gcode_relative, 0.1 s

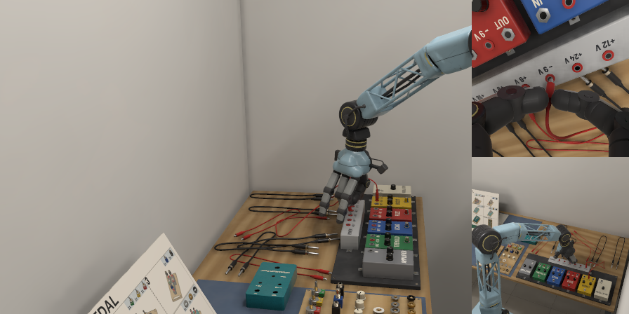R 644 -146 95, 10 -8 -99, 34 94 -4, 2, tips 0 -14 159, 30 95 176, 0 11 161, -30 95 176. Base. Camera 241 1500 722, 41 -87 -27, -91 -41 -5

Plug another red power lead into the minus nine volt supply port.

G91 G1 X-1.0 Y-2.0 Z0.8 A0.0 B0.0 C0.0 S0.0
